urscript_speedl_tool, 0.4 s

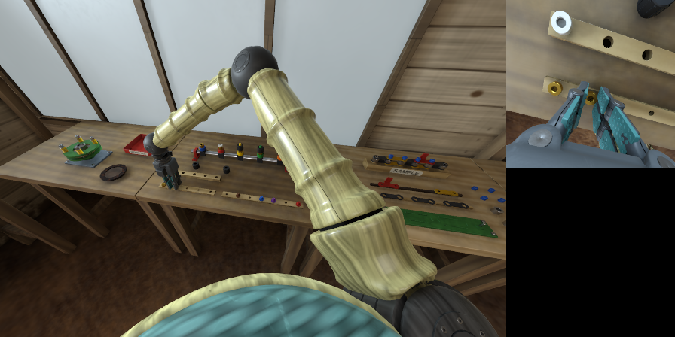R -378 634 569, 0 100 0, 98 0 -18, 19. Head -22 43. Camera 665, 0 69 73, 100 0 0

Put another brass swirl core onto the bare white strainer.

speedl(in_tool([0.061, 0.040, -0.125, 0.00, 0.00, 0.00]), a=5)
rq_move(223)
set_head([0.00, 0.00])
